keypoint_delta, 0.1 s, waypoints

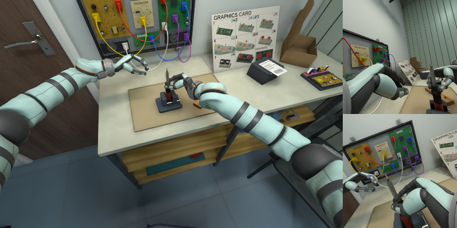R -24 392 446, -89 41 19, 21 0 98, 4, tips 13 27 103, 13 52 105, 6 37 57. L -114 363 496, 82 57 -7, -43 52 -73, 7, tips 13 -30 105, 18 -49 106, 4 -49 106. Camera 514, -2 79 61, 100 2 0

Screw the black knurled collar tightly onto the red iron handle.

R493501474514499557521498545t504525488i505472485m500500497 L500500500503497502499501496t500500500i500500500m500500500
